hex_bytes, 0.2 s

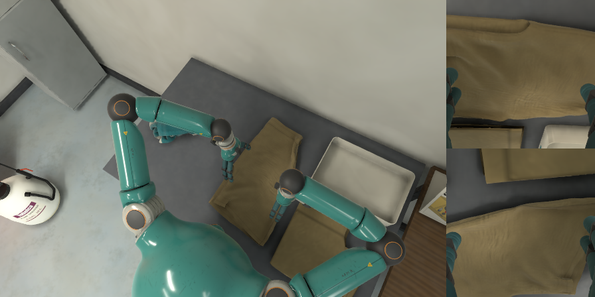R 117 1034 226, 1 100 -1, -54 0 -84, 126, tips 0 -75 145, 12 74 147, -12 74 146. L -46 1041 378, 19 97 -13, 54 1 84, 126, tips 0 75 145, 12 -74 147, -12 -74 146. Base. Camera 1170, -9 92 39, 99 10 0

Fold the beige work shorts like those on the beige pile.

7EA6E275A8008008000008008008008008008008008008007EE90E7787F581D801000800800800800800800800800800800800800
